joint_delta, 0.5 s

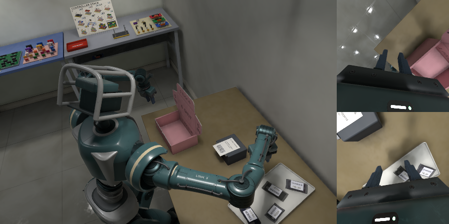R joints 95 69 -99 88 93 -80 -38, 483 -429 115, 8 4 -100, 82 -57 4, 62. L joints 92 62 -93 112 83 -84 57, 453 282 135, 15 2 -99, 11 -99 -1, 30. Torso joints 366. Base. Camera -228 -723 1113, 46 58 -67, 70 -70 -12

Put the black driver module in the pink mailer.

R488529496423504483170500 B500500500
